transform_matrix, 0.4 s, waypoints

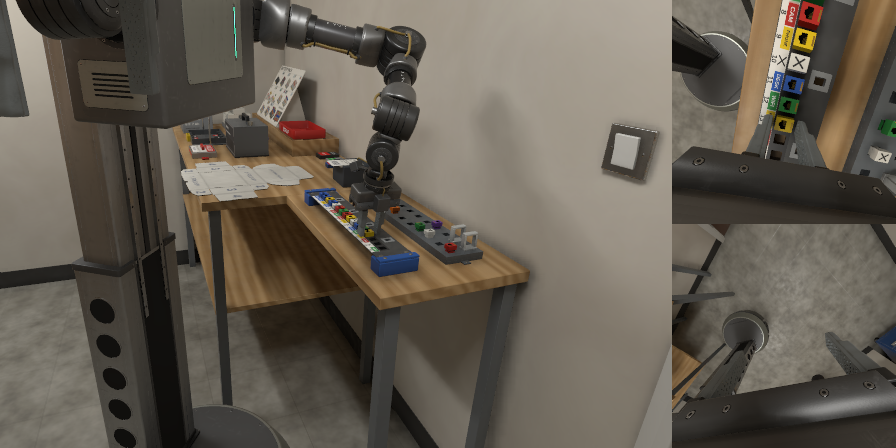R 329 -560 447, 0 0 -100, 0 -100 0, 110. L 403 209 53, -12 17 -98, 81 58 0, 32. Base. Camera 558 -823 479, -21 91 -37, 97 24 3
right matrix: 1.000 0.000 0.000 0.329 0.000 -1.000 0.000 -0.560 0.000 0.000 -1.000 0.447; gripper: 0.110
left matrix: -0.569 0.813 -0.122 0.403 0.796 0.582 0.169 0.209 0.208 -0.001 -0.978 0.053; gripper: 0.032
base: 0.000 0.000 0.000

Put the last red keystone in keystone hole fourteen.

left matrix: -0.571 0.814 -0.110 0.418 0.799 0.581 0.155 0.210 0.190 0.001 -0.982 0.076
